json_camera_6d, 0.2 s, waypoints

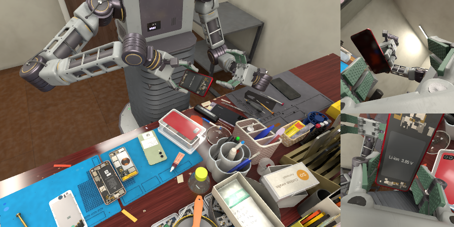R 59 -128 801, 73 28 63, -44 89 11, 71. L 210 -176 821, -81 -15 -57, 28 -95 -15, 109. Camera 1505, 1 -67 -74
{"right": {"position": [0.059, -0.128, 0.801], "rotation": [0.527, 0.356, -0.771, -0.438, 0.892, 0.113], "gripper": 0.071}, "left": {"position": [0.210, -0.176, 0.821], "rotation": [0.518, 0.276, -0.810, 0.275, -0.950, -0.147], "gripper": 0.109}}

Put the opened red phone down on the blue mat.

{"right": {"position": [0.041, -0.073, 0.790], "rotation": [0.522, 0.427, -0.738, -0.571, 0.818, 0.069], "gripper": 0.062}, "left": {"position": [0.237, -0.181, 0.827], "rotation": [0.516, 0.275, -0.811, 0.273, -0.951, -0.148], "gripper": 0.112}}
